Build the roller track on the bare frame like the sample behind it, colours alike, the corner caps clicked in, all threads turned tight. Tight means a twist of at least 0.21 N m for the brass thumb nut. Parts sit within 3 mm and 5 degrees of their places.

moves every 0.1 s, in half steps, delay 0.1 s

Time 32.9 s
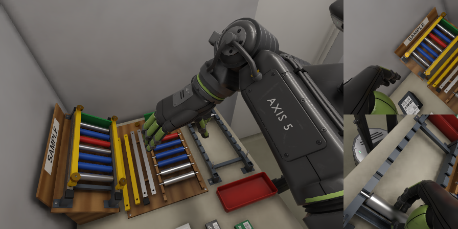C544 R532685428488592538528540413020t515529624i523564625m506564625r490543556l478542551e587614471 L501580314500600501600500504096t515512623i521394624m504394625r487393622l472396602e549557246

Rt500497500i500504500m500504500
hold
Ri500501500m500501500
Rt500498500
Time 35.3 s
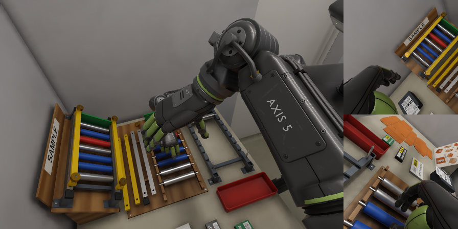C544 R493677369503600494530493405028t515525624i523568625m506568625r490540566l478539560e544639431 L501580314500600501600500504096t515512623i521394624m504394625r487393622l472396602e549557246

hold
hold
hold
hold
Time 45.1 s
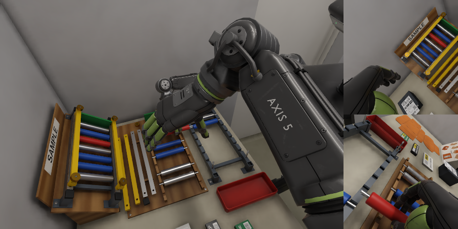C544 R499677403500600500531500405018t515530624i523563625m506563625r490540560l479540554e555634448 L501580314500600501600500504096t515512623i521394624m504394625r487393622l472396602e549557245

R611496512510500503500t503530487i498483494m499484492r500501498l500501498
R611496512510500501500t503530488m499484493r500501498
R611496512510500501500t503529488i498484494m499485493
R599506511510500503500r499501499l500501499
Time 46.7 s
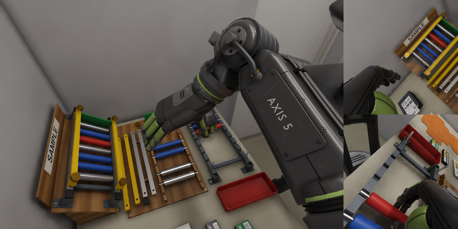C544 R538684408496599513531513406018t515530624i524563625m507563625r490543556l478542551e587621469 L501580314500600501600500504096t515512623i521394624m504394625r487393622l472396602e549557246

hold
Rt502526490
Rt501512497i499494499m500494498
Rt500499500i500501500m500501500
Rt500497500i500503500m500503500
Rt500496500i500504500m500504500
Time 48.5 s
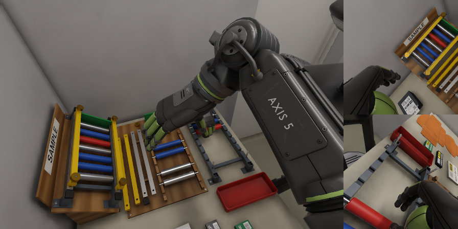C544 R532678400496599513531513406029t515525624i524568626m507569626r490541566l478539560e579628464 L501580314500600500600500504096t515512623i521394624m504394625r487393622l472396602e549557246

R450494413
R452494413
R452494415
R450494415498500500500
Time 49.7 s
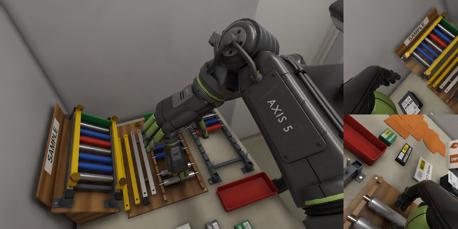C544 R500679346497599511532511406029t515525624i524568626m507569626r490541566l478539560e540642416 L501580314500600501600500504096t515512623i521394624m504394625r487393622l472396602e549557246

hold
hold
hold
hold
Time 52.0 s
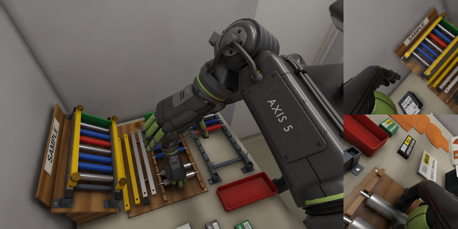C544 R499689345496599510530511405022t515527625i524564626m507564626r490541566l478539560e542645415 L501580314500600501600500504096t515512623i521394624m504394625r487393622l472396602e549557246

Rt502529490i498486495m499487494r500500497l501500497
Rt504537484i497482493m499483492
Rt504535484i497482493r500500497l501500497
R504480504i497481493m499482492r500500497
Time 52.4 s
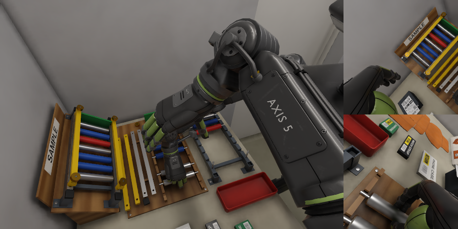C544 R498689345496599510530511405019t515530624i524563625m507564625r490541564l479539557e542645415 L501580314500600501600500504096t515512623i521394624m504394625r487393622l472396602e549557246

R509450507t504533485m498483492l501500498
R524438526t504532487i497482494m498483493r500500497l500500498e498480536
R546450555t503530488i496483494m498484493l500500498
R562470578t503528489i497484494m499485494r500501497l500500498
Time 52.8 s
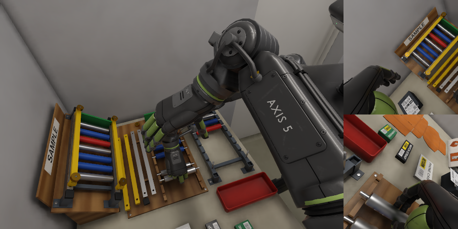C544 R501681347496599510530511405018t515530624i525563626m506564625r490540561l479539555e542643419 L501580314500600501600500504096t515512623i521394624m504394625r487393622l472396602e549557246

R568486586502500500500t503525491i497485495m499487495r500501497l500501498
R570494585t503524492i498486496m500488495
R570496585t502523492i498487496m500489495r500501498l500501499
R568496586502500498500t502522493i499488496m500490496l500501499
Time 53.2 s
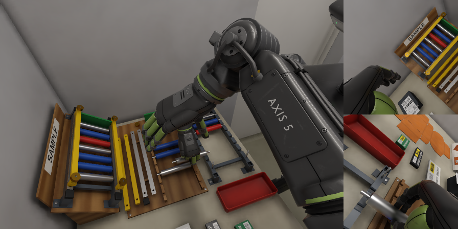C544 R515677365495599511530512405019t515529624i523563626m506563626r490541557l479540552e553642438 L501580314500600501600500504096t515512623i521394624m504394625r487393622l472396602e549557245

R568496584t502521493r499501499
R568496584502500500500i498489496r499501499l500501499
R570498585
R564504578502500500500t502523492i498488496
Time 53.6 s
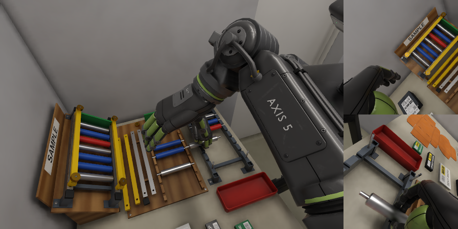C544 R529676384495599512530513405019t515529624i524563626m506563625r490542556l478541551e569636456 L501580314500600501600500504096t515512623i521394624m504394625r487393622l472396602e549557246

R550518563t503525491i498487495m499488495r500501500
R533520540t503526490i498486495
R515510515
Rt503527490i498485495m500487494
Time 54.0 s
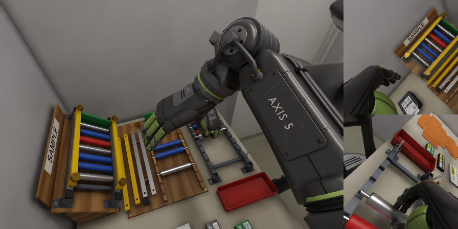C544 R540680399495599512530513406019t515529624i524563625m506563625r490543556l478542551e584624467 L501580314500600501600500504096t515512623i521394624m504394625r487393622l472396602e549557246

Rt503528490
R502496498502500500500t503528489
hold
Rt503527490
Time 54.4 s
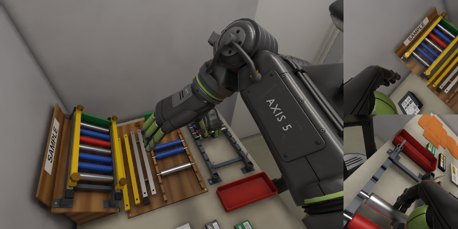C544 R540680399496599513530513406019t515529624i524563625m507563625r490543556l478542551e584624467 L500580314500600501600500504096t515512623i521394624m504394625r487393622l472396602e549557246

Rt503526491i498486496m498488495
hold
R502500498t503525491i497487495
Rt503524492i497487495m500489495
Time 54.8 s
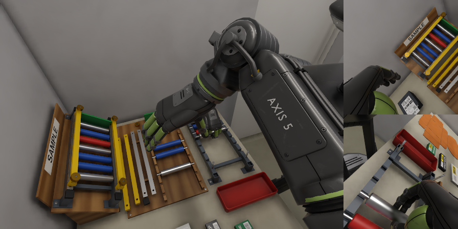C544 R541680399496599513530514406019t515529624i524563626m506563625r490543556l478542551e584624467 L501580314500600501600500504096t515512623i521394624m504394625r487393622l472396602e549557246

R502498498t502523493i498488496m500490496
Rt502523492
R502496498t503524492i498487496m499489496
hold
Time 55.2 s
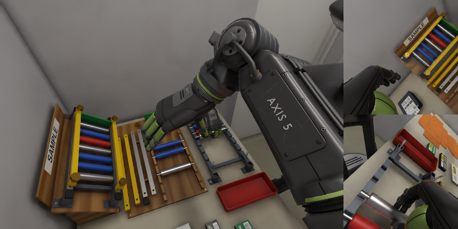C544 R541680399496599513530514406019t515529625i524563626m506563625r490543556l478542551e584624467 L501580314500600501600500504096t515512623i521394624m504394625r487393622l472396602e549557246

R504498496
R504500494
R504508496
R502514498t502523492m500490495
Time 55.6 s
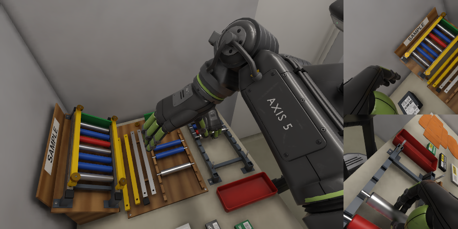C544 R541680398496599513530514406019t515529624i523563626m506563626r490543556l478542551e584625467 L501580314500600501600500504096t515512623i521394624m504394625r487393622l472396602e549557246

R502518498
R502516498
R502508498
Rt502524491m500489495
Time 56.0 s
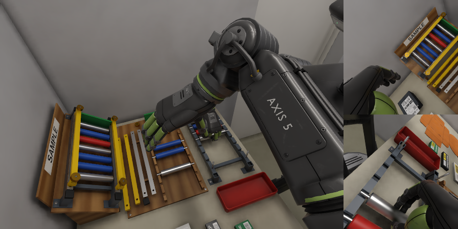C544 R541684398496599513530514406019t515529624i523563626m506563625r490543556l478542551e584626466 L501580314500600501600500504096t515512623i521394624m504394625r487393622l472396602e549557246

hold
hold
Rt501513497i499493498m499494498
Rt500500501i499500500m499500500
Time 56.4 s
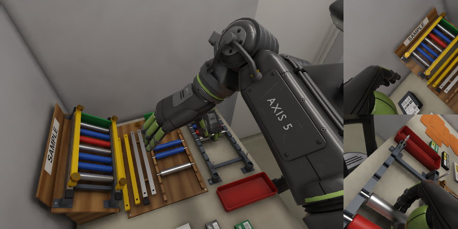C544 R541685398496599513530514406019t515529624i523563626m507563625r490543556l478542551e584627466 L501580314500600501600500504096t515512623i521394624m504394625r487393622l472396602e549557246

Rt500498500i500502500m500502500
Rt500497500i500505500m500504500
Rt500496499i500506500m500505500r500499502l500499501
Rt500497500i500504500r500500504l501497503
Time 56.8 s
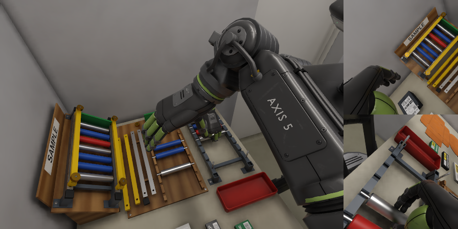C544 R541685398496599513530514406026t515525625i523566626m506566625r490543556l478542551e584627466 L501580314500600501600500504096t515512623i521394624m504394625r487393622l472396602e549557246

Rt500499500i501502500r500499504l501498505
Rt501501500r500497504
Ri501499500r500497504l500500502
Rr500499504l500501503
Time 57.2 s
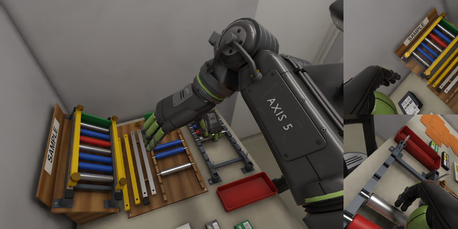C544 R541685398496599513530514406030t515524625i524569626m506569626r490541561l478539555e584627466 L501580314500600501600500504096t515512623i521394624m504394625r487393622l472396602e549557246

R496486496t500501500r500501504
R483464491r500500502l500500502
R459458481r500500502l500500501
R430474471498500500500
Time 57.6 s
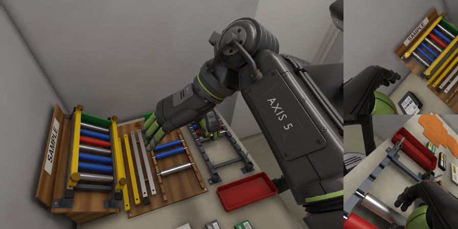C544 R538680397495599513530514406029t515525625i524568626m506569626r490540565l478540558e583627466 L501580314500600501600500504096t515512623i521394624m504394625r487393622l472396602e549557246

R409488462l501500501
R403492461498500498500
R405492460
R405492460l500499501
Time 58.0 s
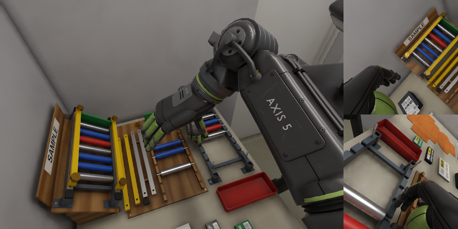C544 R518678389497599511530512405029t515525625i524568626m506569626r490540566l479540559e567636454 L500580314500600500600500504096t515512623i521394624m504394625r487393622l472396602e549557246

R405492460498500502500
R405492460
R415500464
R432516473500500500500
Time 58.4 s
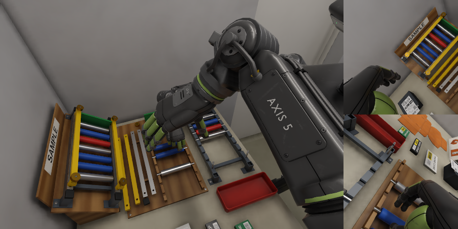C544 R496677380497599510531511405029t515525625i524568626m506569626r490540566l478539560e550638439 L501580314500600501600500504096t515512623i521394624m504394625r487393622l472396602e549557246

R457520483
R483508493
R498500500
hold
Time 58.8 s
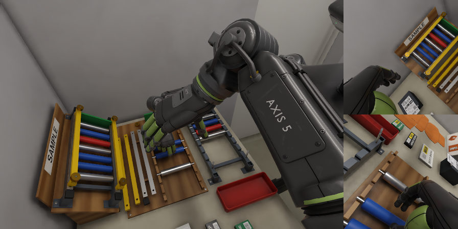C544 R488680377497599510531511405029t515525625i524568626m506569626r490540566l478539560e543637430 L501580314500600501600500504096t515512623i521394624m504394625r487393622l472396602e549557246

hold
hold
R502518500
R502536500
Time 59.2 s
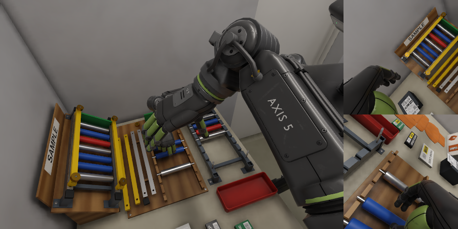C544 R488680377497599510531511405029t515525625i524568626m506569626r490540566l478539560e543637430 L501580314500600501600500504096t515512623i521394624m504394625r487393622l472396602e549557245

R502540500
R502532498498498502500
R502518500
R502504500
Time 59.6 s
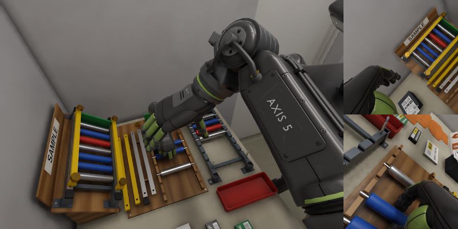C544 R488688377497599510531510405029t515525625i524568626m506569626r490540566l478539560e544640429 L501580314500600501600500504096t515512623i521394624m504394625r487393622l472396602e549557246

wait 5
R502496500
hold
hold
hold
Rt500506500i500493500m500494500
hold
Ri500493500m500494500
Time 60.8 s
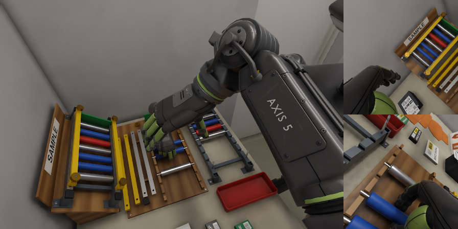C544 R488689377496599509531510406026t515526625i524567626m506568626r490540566l478539560e545640429 L501580314500600501600500504096t515512623i521394624m504394625r487393622l472396602e549557246

Rt500507498i499495498m500497498
Rt502521493i498489496m500492496r500500497l501501498
Rt504532487i497484494m499487494
R506480502t504534486i497483494m499486494r500500497l501501497
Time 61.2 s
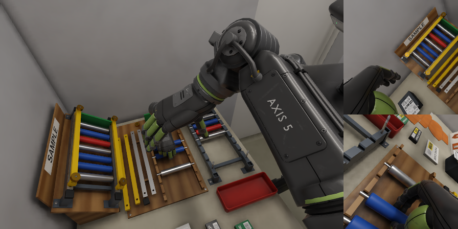C544 R488689377496599510531510406021t515528625i524563626m506564625r490540566l478539560e545640429 L501580314500600501600500504096t515512623i521394624m504394625r487393622l472396602e549557246

R512450501t504534485i497481493m499485493r500500497l501500497
R534438506r500500497
R571450513502500500500t504532486i497482493r500500497l500500498
R598470519t504530487m500486494r500500497l500500498e555500566
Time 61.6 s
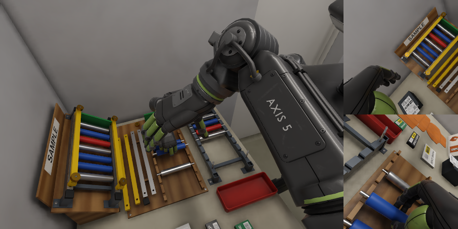C544 R491681378496599510531510406018t515530624i524563626m505564625r490540562l479540556e546639433 L500580314500600501600500504096t515512623i521394624m504394625r487393622l472396602e549557245

R610486521502502500500t503528489i497484494m500487495l500500498e563498570
R612494520t503527490m500488495r500501497l500501498
R610496519t503526490i498485495l500501498
R610496519502500498500t503525491m500489495l500501498
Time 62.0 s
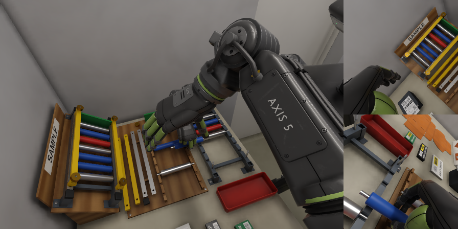C544 R514677383495599511530512405019t515530624i524563626m506564625r490540559l479540553e560638448 L501580314500600501600500504096t515512623i521394624m504394625r487393622l472396602e549557246

R610498519i498486495r500501499
R599504517502500500500t503524491l500501499
R581518512r500501499
R555520508
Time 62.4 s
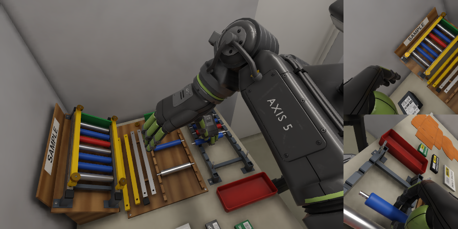C544 R537677387495599513530513406019t515530624i524563626m507564625r490542557l478541551e575633460 L501580314500600501600500504096t515512623i521394624m504394625r487393622l472396602e549557246

hold
R504500500t503526490i497485495r499501499
hold
hold
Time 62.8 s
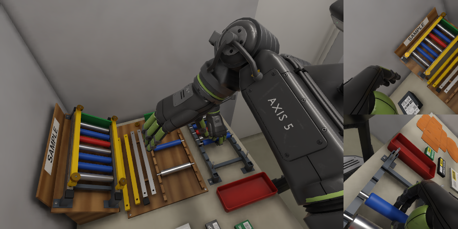C544 R544680388496599513530513406019t515530624i524563626m507564625r490542556l478542551e581631463 L501580314500600501600500504096t515512623i521394624m504394625r487393622l472396602e549557246

hold
R502508498500502500500
R502520498
R502522498500502500500
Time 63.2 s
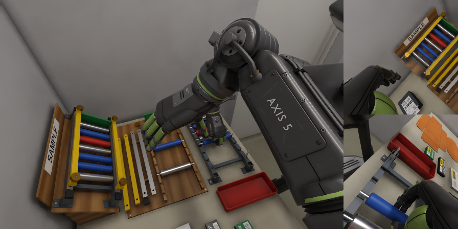C544 R544680388496599513530513406019t515530624i523563626m507564625r490543556l478542551e581631463 L501580314500600501600500504096t515512623i521394624m504394625r487393622l472396602e549557246

R502518500
R502510500
hold
Rt504527489m499488495
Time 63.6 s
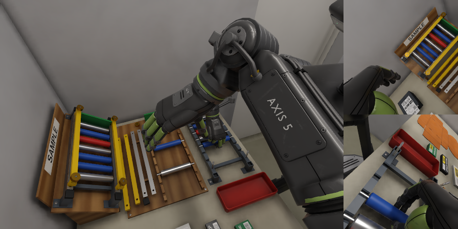C544 R544685388496599513529513405019t515530624i523563626m507564625r490543556l478542551e582632463 L501580314500600501600500504096t515512623i521394624m504394625r487393622l472396602e549557246

hold
Rt503521493i499488496m499491496
Rt501507498i500496499m500497499
Rt500499500i500501500m500501500
Rt500497500i499503500m501503500
Rt500496500i499505500m500505500
hold
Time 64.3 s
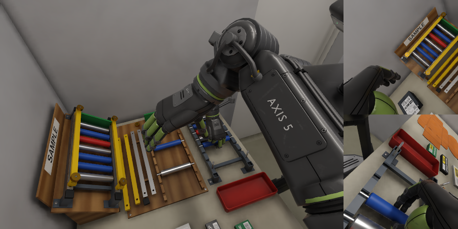C544 R544685388496599513529513405023t515527624i524565626m506565625r490543556l478542551e582632463 L501580314500600501600500504096t515512623i521394624m504394625r487393622l472396602e549557246

R502498498i500503500m500501500r500499501l500499501
Rr500499502
hold
Rr500500503l500500502
R502492498m500501500r500500503
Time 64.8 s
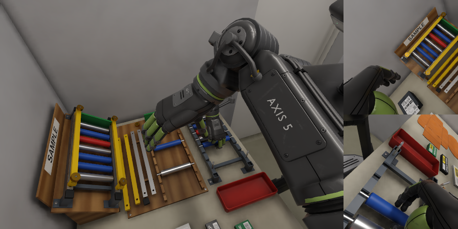C544 R544685388496599513529513405029t515525624i523569626m507568625r490542557l478541552e582633463 L501580314500600501600500504096t515512623i521394624m504394625r487393622l472396602e549557246

R498470498r500500504l501499505
R488448501r500500504
R462448501i500499499
R432462499r500500502l500500502
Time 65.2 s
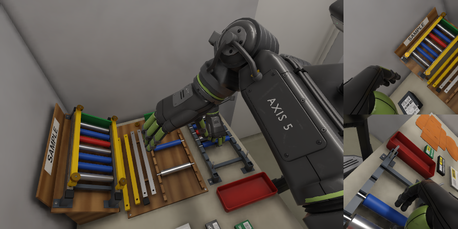C544 R542679388496599512529513405030t515525624i523570626m507569625r490542562l478540556e580631463 L501580314500600501600500504096t515512623i521394624m504394625r487393622l472396602e549557246

R412480498498500498500r500500502
R406496498
R406502500500498500500r500499501l501500501
R408502500500498502500r500499501
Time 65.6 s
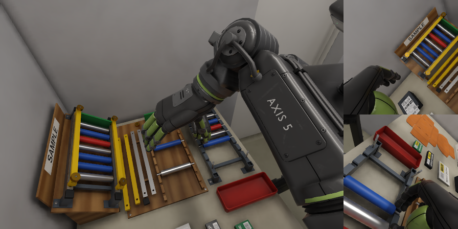C544 R524675388497599511529512405029t515524624i523568625m507569625r490542564l478540558e568635456 L500580314500600501600500504096t515512623i521394624m504394625r487393622l472396602e549557246

R408500500
R406500500r500499501l500499501
R406502498498500500500
R410504498
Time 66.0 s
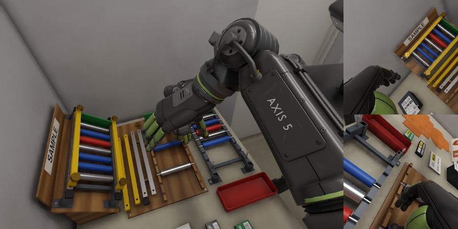C544 R503675389497599511530512405029t515524624i523568625m507569625r490540566l479540559e555636445 L501580314500600501600500504096t515512623i521394624m504394625r487393622l472396602e549557246

R426516499
R446524502
R472518502
hold
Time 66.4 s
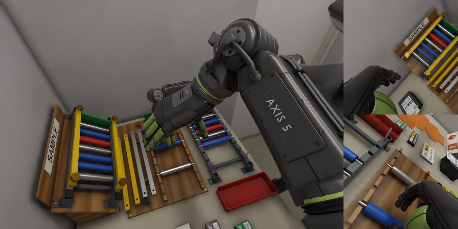C544 R487678388498599510530510405029t515524624i523568625m507569625r490540566l478539560e544635435 L500580314500600501600500504096t515512623i521394624m504394625r487393622l472396602e549557246

hold
hold
R502518500500498502500
R502538500
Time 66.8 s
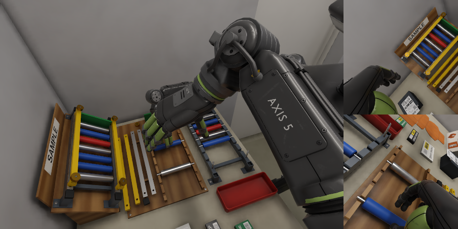C544 R485680389497599510530511405029t515524624i523568625m507569625r490540566l478539560e544635434 L501580314500600501600500504096t515512623i521394624m504394625r487393622l472396602e549557246

R502542498
R502532500
R502518500
hold
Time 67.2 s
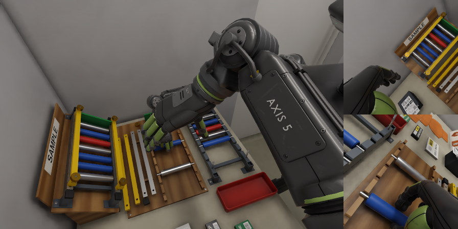C544 R485688389497599510531511405029t515524624i523568625m507569625r490540566l478539560e545638432 L501580314500600501600500504096t515512623i521394624m504394625r487393622l472396602e549557246

hold
hold
Rt500504500i501497500m500496500
hold
Rt500504500i500497500m500495500
